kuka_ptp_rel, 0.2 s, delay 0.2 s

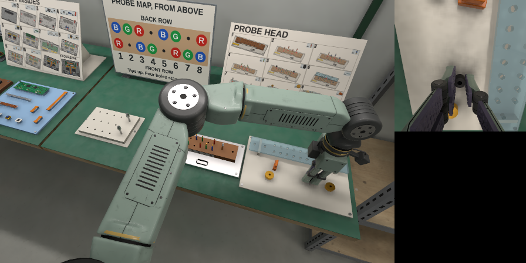R joints -6 102 96 87 78 85 10, 681 -343 27, 0 0 -100, 100 1 0, 14. Torso joints 586. Base. Camera 280 -122 621, 60 20 -77, 30 -95 -1

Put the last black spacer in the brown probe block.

PTP_REL {A1 -1.73, A2 1.47, A3 -1.51, A4 0.97, A5 -1.32, A6 1.31, A7 0.53}
GRIP(0.3)
